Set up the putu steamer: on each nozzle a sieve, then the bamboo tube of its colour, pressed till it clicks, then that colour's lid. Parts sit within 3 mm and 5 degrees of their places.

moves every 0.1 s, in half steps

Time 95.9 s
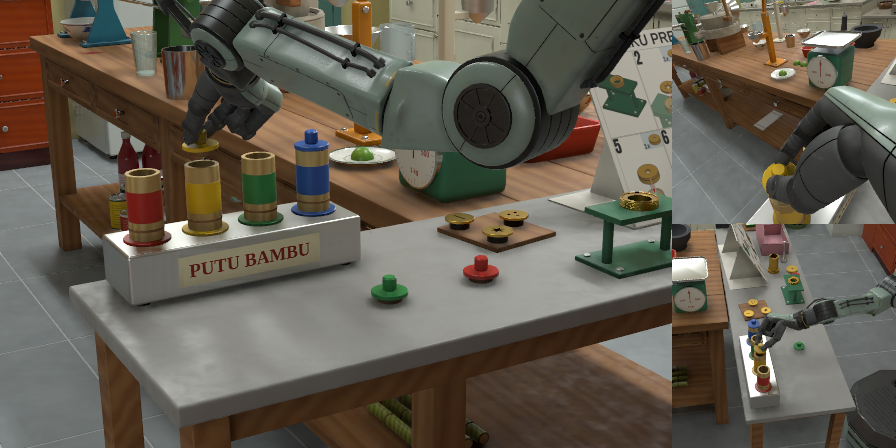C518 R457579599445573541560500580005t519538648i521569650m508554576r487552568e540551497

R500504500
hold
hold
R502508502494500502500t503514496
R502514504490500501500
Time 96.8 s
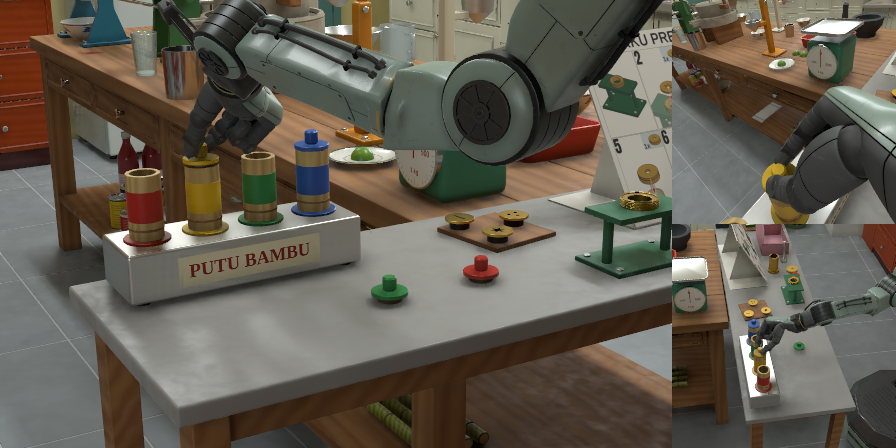C518 R457583599445574538560504580005t520538648i521569650m508554576r487552568e540551498

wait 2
Rt501507498i501493498
R500500500t499500500i500500501
Rt500499500i500501500
hold
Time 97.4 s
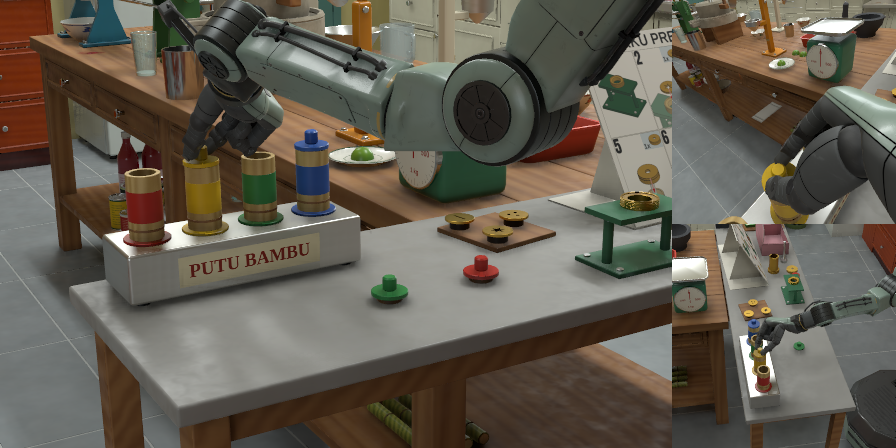C518 R458584599445574538560504580007t519537649i521571651m508554576r487552568e540551498

Rt500499500i500501499
hold
Rt500495500i499505500m500500501r500500501
Rt500490500i499511500m500500502r500498505
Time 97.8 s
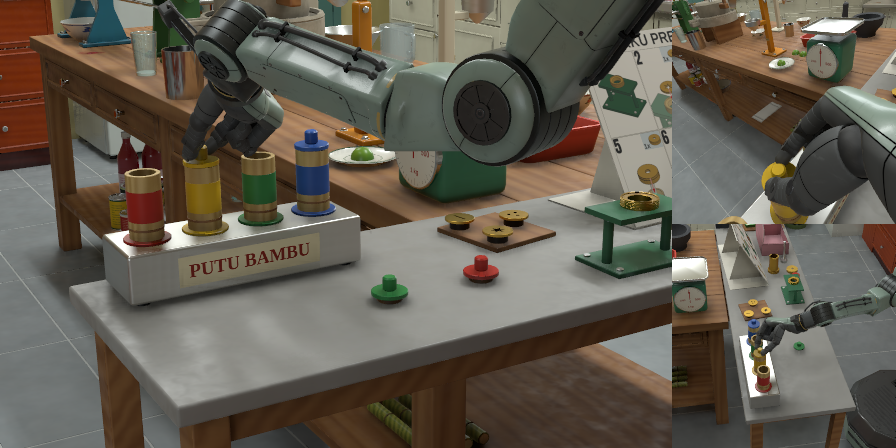C518 R458584599445574538560504580010t520535649i521573650m508554576r487552568e540551498

Rt500488500i498513500m500498508r500499506
Rt500494500i498512500m500498510r500499506
Rt499500500i499504500m499500506r500499506
R500498500t500503500m499501504r500498505
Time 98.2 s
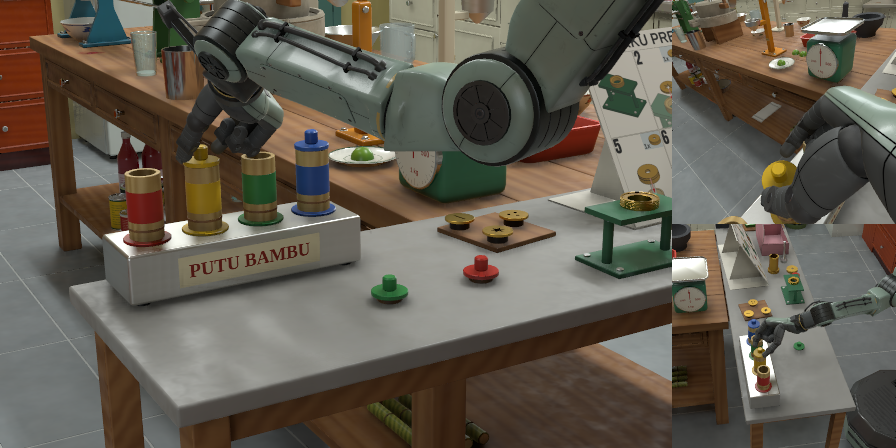C518 R458584599445574538560504580025t520525649i519586650m508552585r487550575e540551498

R504492496i500498500m500500503r500498504
R509484493m500499504
R515476489m500500502
R523470485m500500502
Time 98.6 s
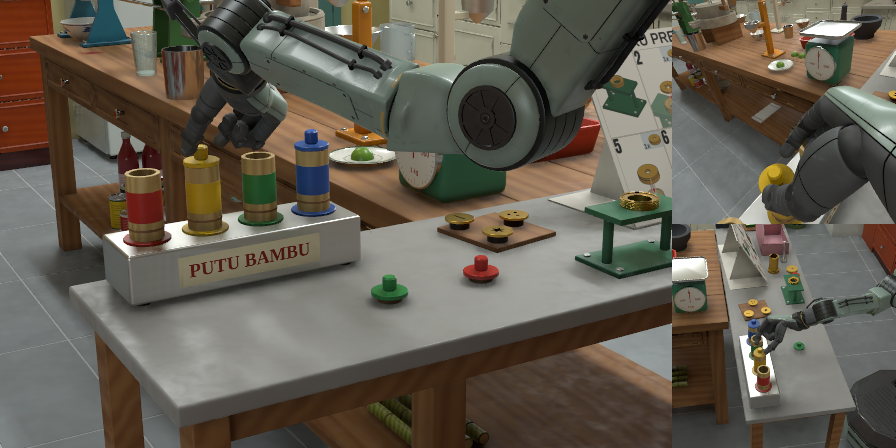C518 R459581598445574538560504580022t519528649i520585650m508552589r487548580e542552497

R537484478
R554508471
R568526466500500498500
R578538465500502498500
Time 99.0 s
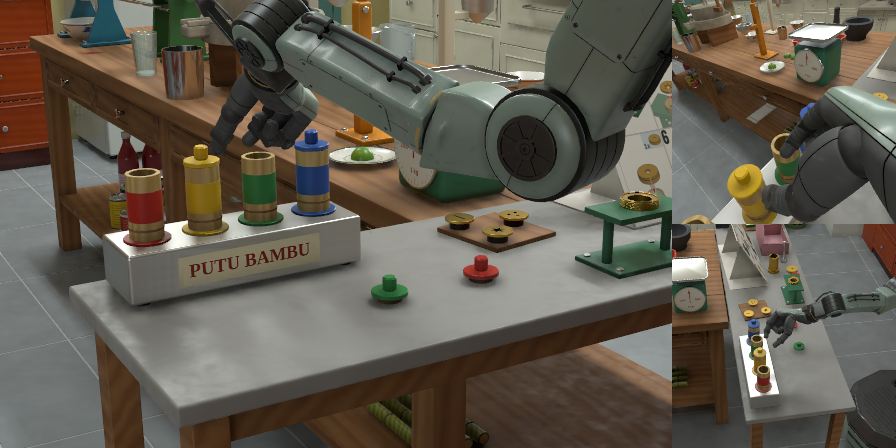C518 R471581592445575538560504580022t520528649i520585650m508552590r487548580e551559490

R582544467500502498500
R582548467
R580550467500502498500
R582550469
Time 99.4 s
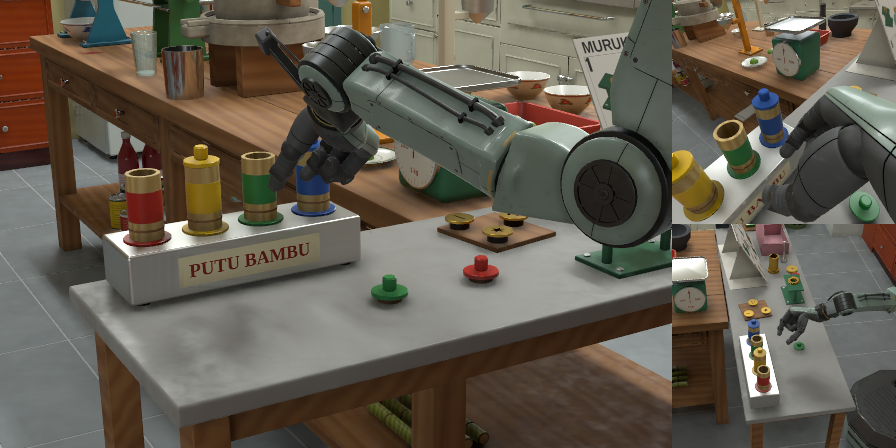C518 R489591585447575538561503579022t520528649i520585650m508552590r487548580e566565479

R582550469502502498500
R580552469502502496500
R578552469
R578552471500502498500
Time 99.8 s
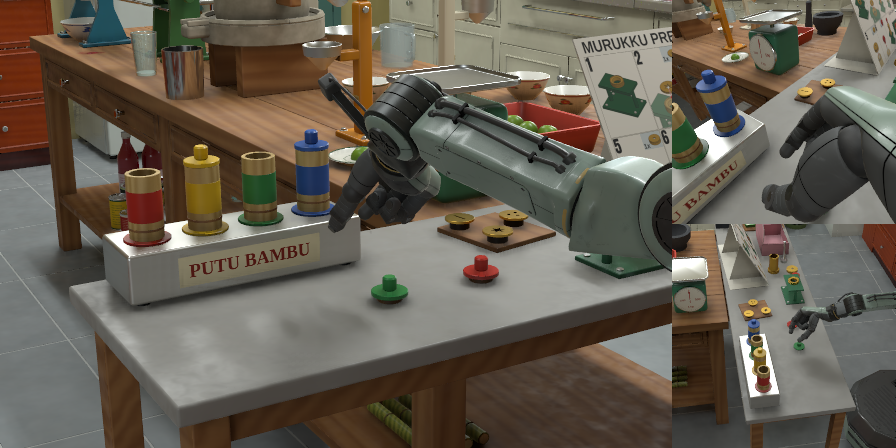C518 R507603578448576540562501579022t520528649i520585650m508552590r487548580e580569467

R568550474
R555544480500502498500
R535532488
R514524497
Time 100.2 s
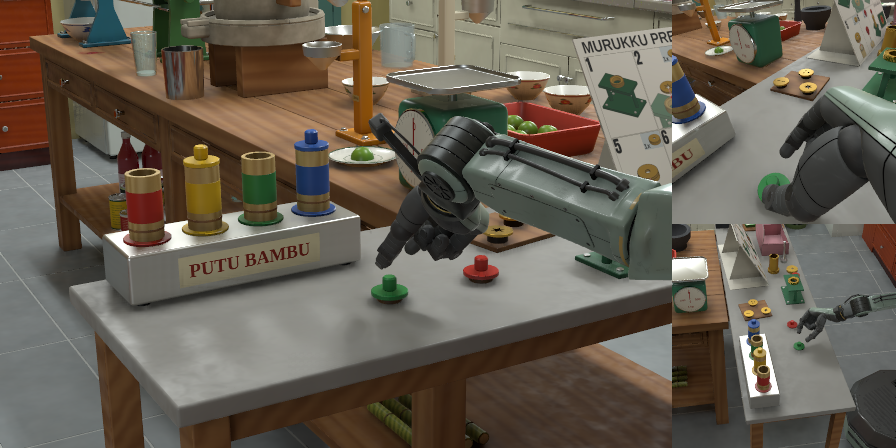C518 R520612574449576540563500578022t520528649i520585650m508552590r487548580e588569459

R504514500
hold
hold
R494512506t500501500i500499500
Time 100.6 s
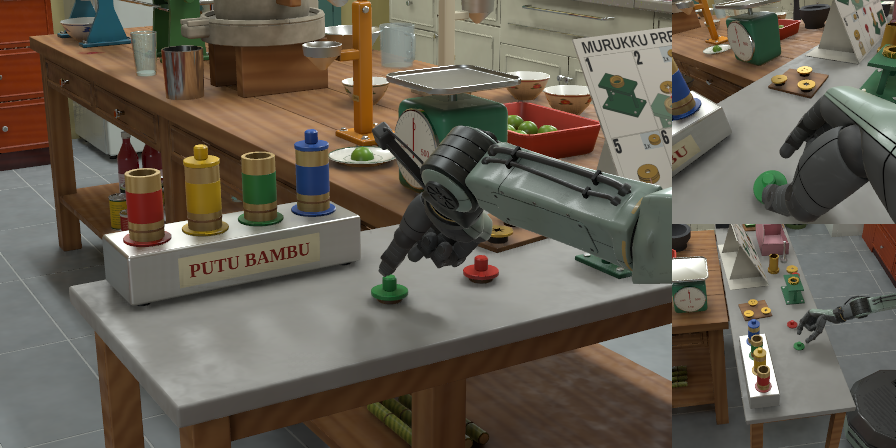C518 R520614574450576540563500578022t520528649i520585650m508552590r487548580e588569459

R487524511t500504500i501496500
R485528511t500504500i501495500
R487526511t500504500i500495500
R491520507t500504500i500496500
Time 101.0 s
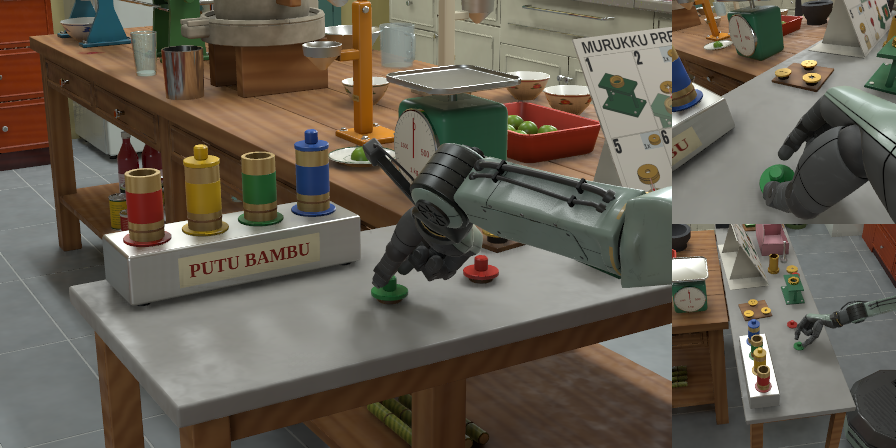C518 R518619576450576540563500578016t520531649i521581650m508552590r487548580e585569462

R496512504t500504500i500496500
Rt500504500i501495500
R498500500t500504500i501495500
Rt499504500i500495500
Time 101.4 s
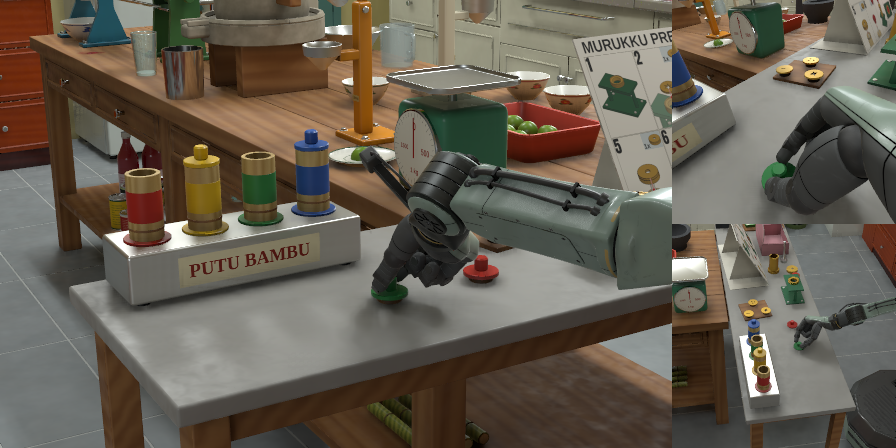C518 R517621577450576540563500578008t520537649i521575650m508552590r487548580e585569463

Rt499504500i500496500
Rt500504500i500495500
R500492500t501503499i501496499m500500499
R500484500t501508497i501491497m500500497r500501497
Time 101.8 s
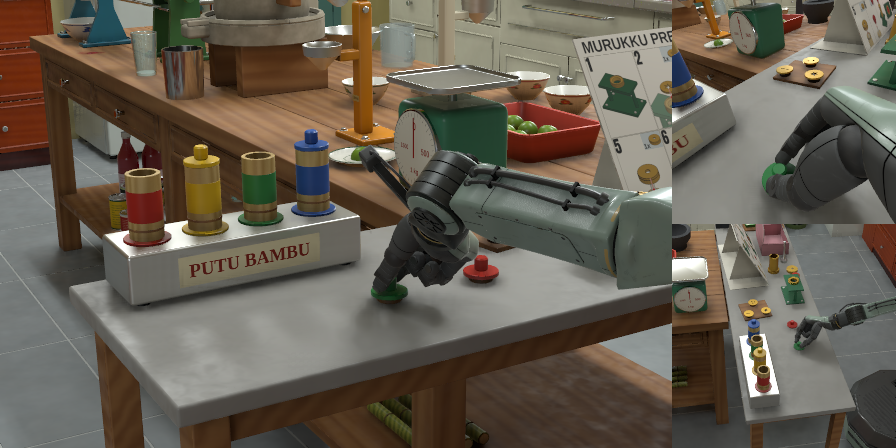C518 R517621577450576540563500578004t519539649i521572651m508552590r487548580e585569463

R498474502t501514495i502486495m500499496r500500496
R496464504t501515495m500500496
R483446513i502486495m500500496r500500497
R468432524500502500500m500500496r500500497
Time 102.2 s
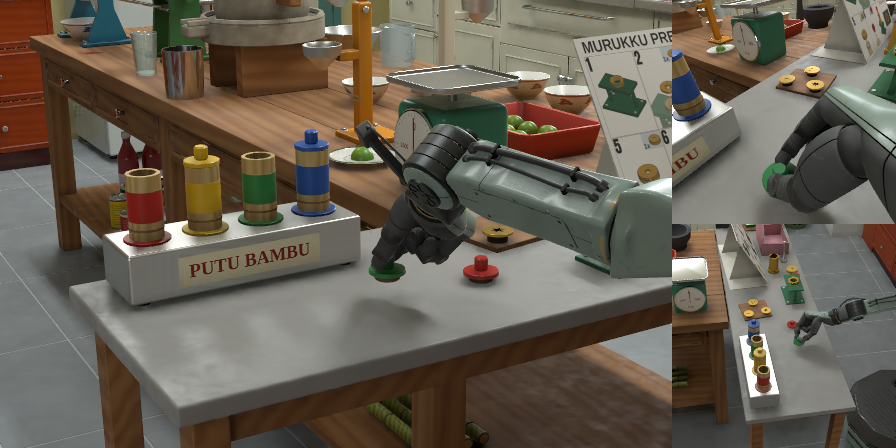C518 R515612578450576540563500578003t519540648i521571650m508552585r487548575e584569464

R454424535t502514496m500500496r500500497
R443422544500502500500m500500496r500501497
R437422546500502500500m500500496r500501497
R437424546500502500500
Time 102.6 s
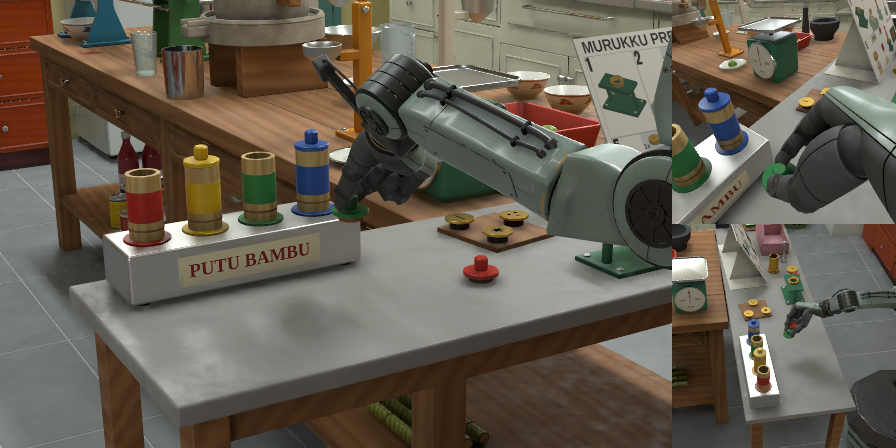C518 R503595587450576541564500577003t519540648i521571650m508552579r487549571e573567475

R437426548500504500500m500501497r500501497
R435430550
R428436553500502500500
R428448555500504500500m500501499r500502499
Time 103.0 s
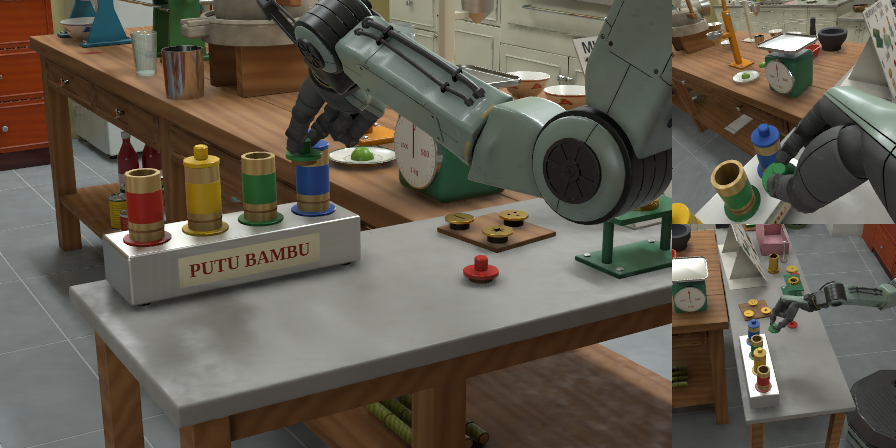C518 R488580598451576543566500575003t519540648i521571650m508553577r487550568e557561490

R430472554
R439496546500502500500
R460510529
R483516513
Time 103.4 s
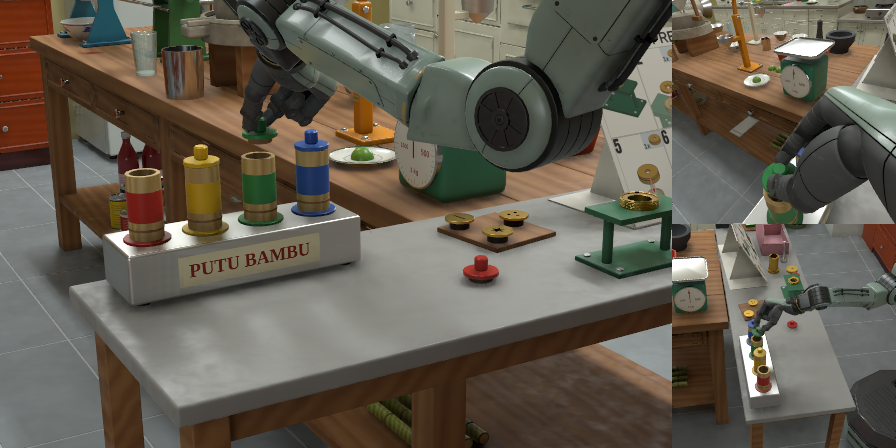C518 R475577608453577543568500574004t519540648i521571650m508554576r487552568e545553500

R498514502
hold
hold
R500500500
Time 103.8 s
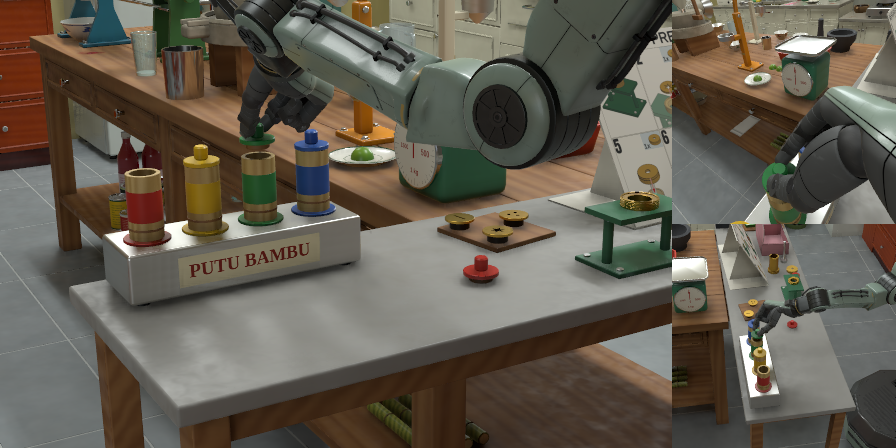C518 R475579608452576543567500574004t519540648i521571650m508554576r487552568e545552500

hold
R500506502
R500514502498500500500
R500518502
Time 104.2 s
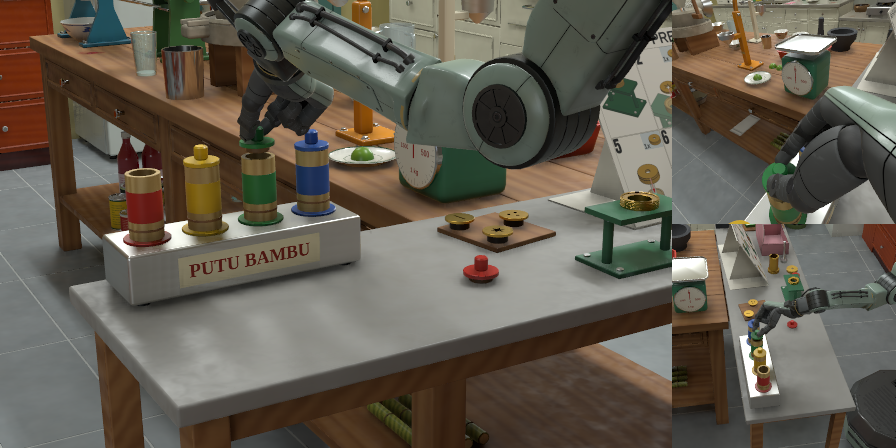C518 R475580608452577543567501574004t519540648i521571650m508554576r487552568e545552500

R500518502
R502516500
R502512498
R500506498
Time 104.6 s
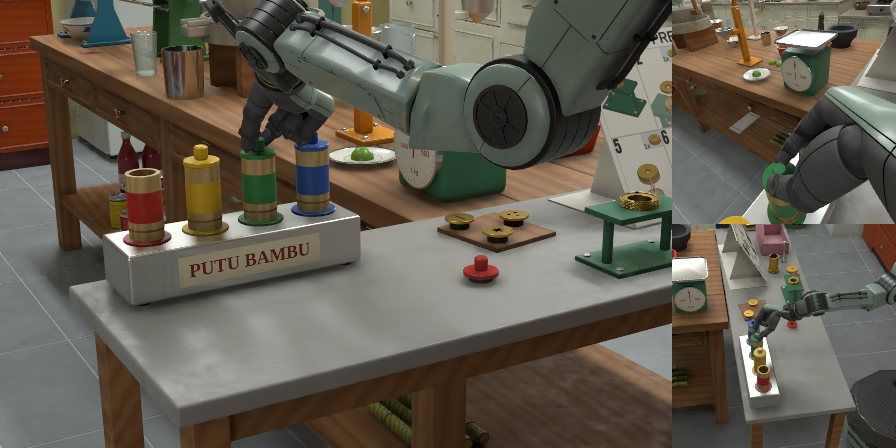C518 R475584608452577543567501574004t519540648i521571650m508554576r487552568e546553500

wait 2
R500502500t501507498i501493498
R500500500t500501500i500500501
Rt500499500i500501500
hold
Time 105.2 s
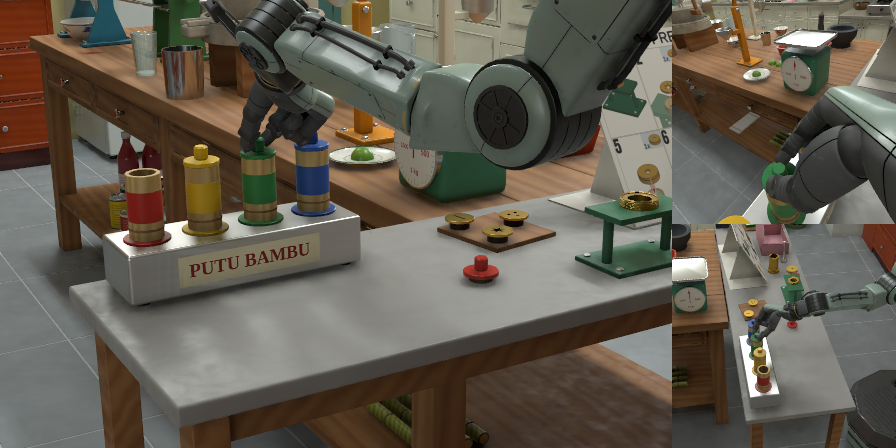C518 R475584608452577543567501574006t520538648i521573650m508554576r487552568e546553500

Rt500499500i500500499
Rt500499500i500501500
Rt500495500i499505500m500500501r500500501
Rt500490500i499510500m500501504r500498505
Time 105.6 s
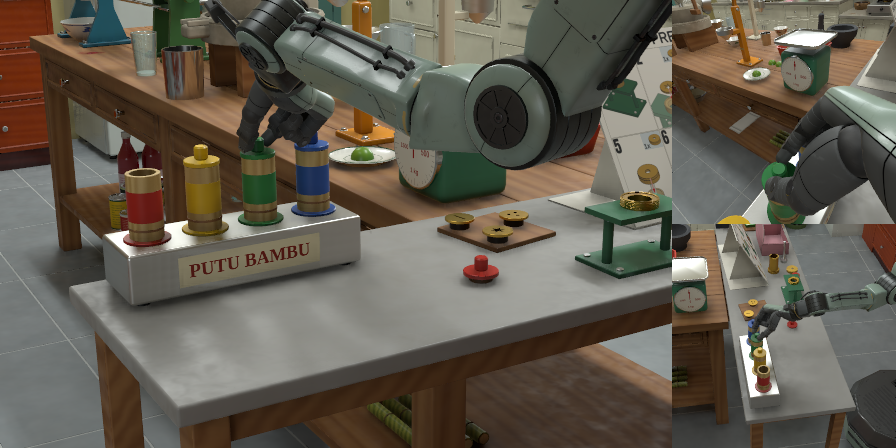C518 R475584608452577543567501574011t520535648i521576650m508554577r487552568e546553500

Rt499487500i498510500m500499508r500499506
Rt500492500i499507500m500496507r500499506
Rt500499500m500499507r500499506
R500498500m499500506r500498505
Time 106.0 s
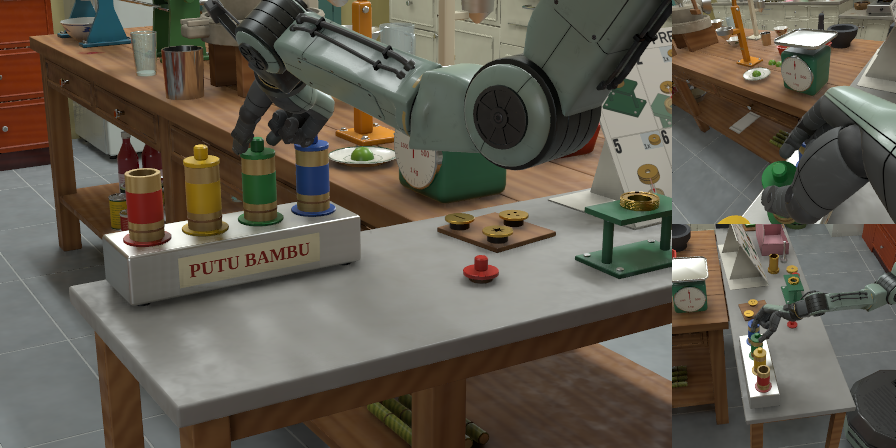C518 R475584608452577543567501574023t520526648i520585650m508552586r487550577e546553500

R502490496m500500503r500498504
R509482493m500500502r500499502
R519474485
R529472480
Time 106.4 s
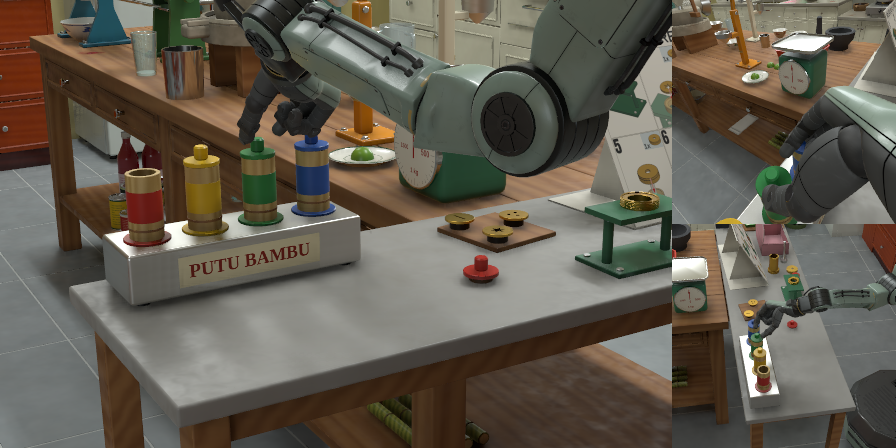C518 R478579606452577543567501574022t520527648i520585650m508552589r487548580e547554499

R550488475
R570512471
R586530472
R596538476500502500500
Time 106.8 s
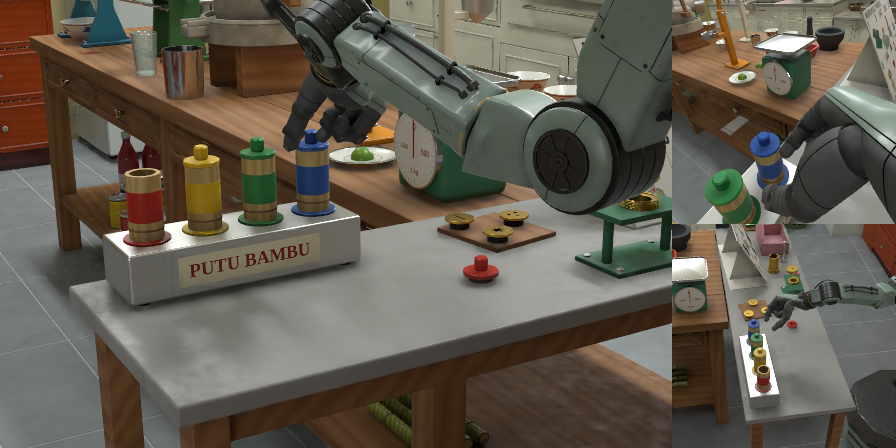C518 R494582600452577543567501574022t520527648i520585650m508552589r487548580e558561491

R596544478
R596548478
R596548480
R598548480502502500500
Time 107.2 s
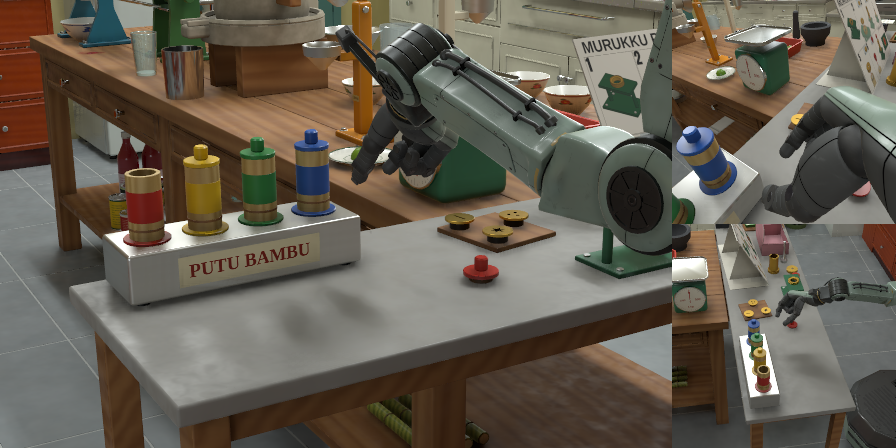C518 R516593596453577543568501573022t520527648i520585650m508552589r487548580e573567479

R596550480
R596550480
R595552482
R591552482
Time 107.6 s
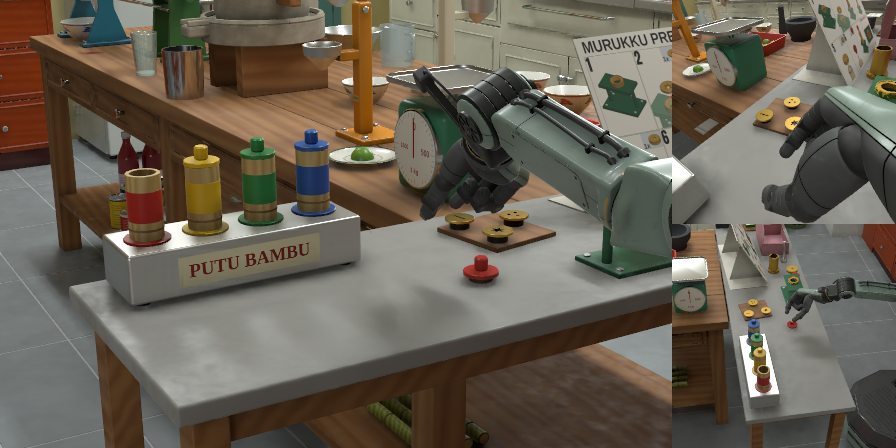C518 R537604592452576543568501573022t520527648i520585650m508552589r487548580e583569467

R583548483500502498500
R569544489
R544536495
R522524499
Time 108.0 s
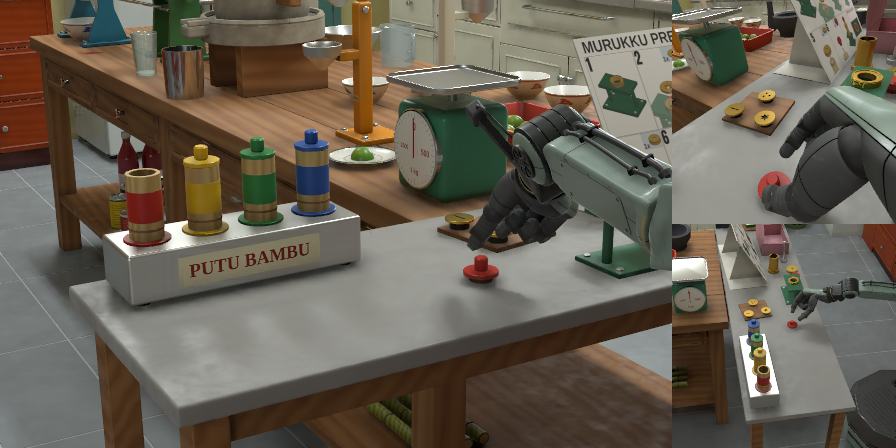C518 R550613590453577544568500573022t520527648i520585650m508552589r487548580e587569459

R508514501
hold
R500500500
hold
Ri500498500
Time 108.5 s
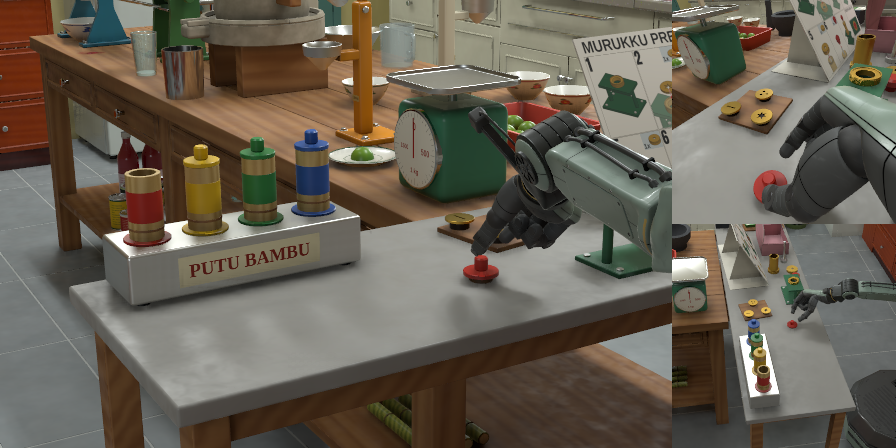C518 R551614590453577544569500573022t520527648i520585650m508552589r487548580e587569459

R496512506t500504500i501495500
R489524511i501495500
R487528513t500504500i501495500
R487526513t500503500i500495500
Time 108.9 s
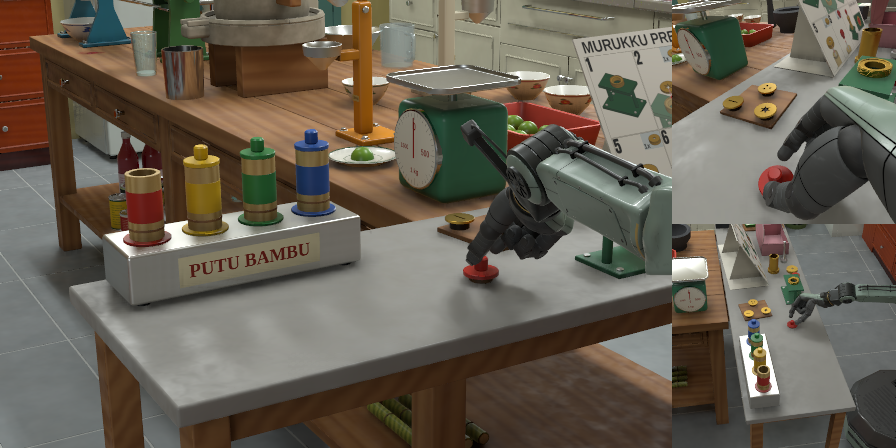C518 R548619592453577544569500573015t520532648i521579650m508552589r487548580e586569461

R491520509t500503500i500495500
R496512504t500503500i500495500
R498504502t499503500i500495500
Rt500504500i501495500
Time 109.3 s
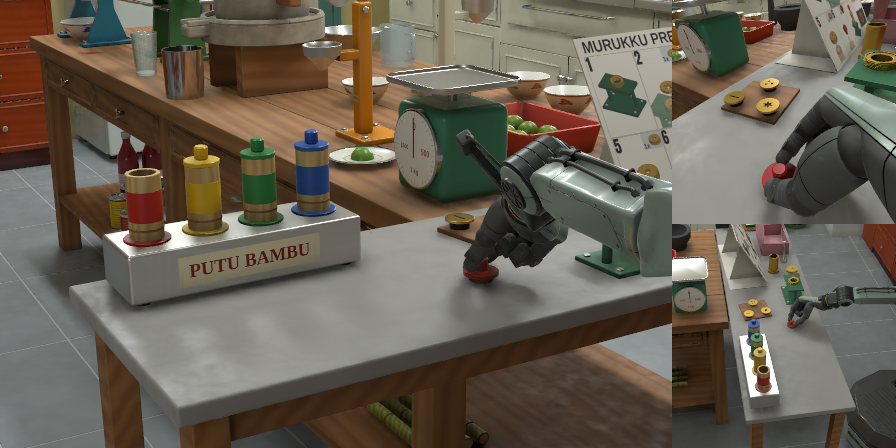C518 R547621593453577544569500573008t519535648i521573650m508552589r487548580e585569463

R500500500t500504500i501494500
Rt500504500i501494500
Rt500502500i500497499
R500494500t500508498i501492497m500500498r500500498
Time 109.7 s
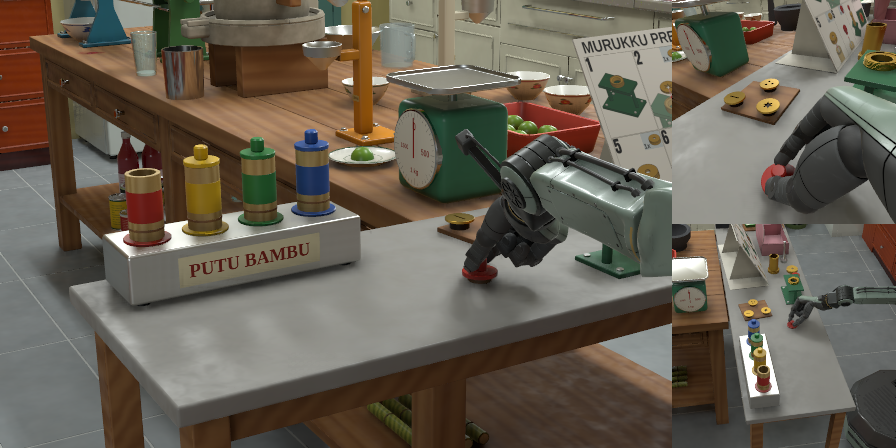C518 R548621593453577544569500573005t520537649i521570651m508552589r487548580e585569463

R500486500t501514496i502487495m500500496r500500496
R496474500t502515495i503486494
R490466499t502516496i503484495m500500496r500500496
R468462496500498500500t502515496m500500496r500500497
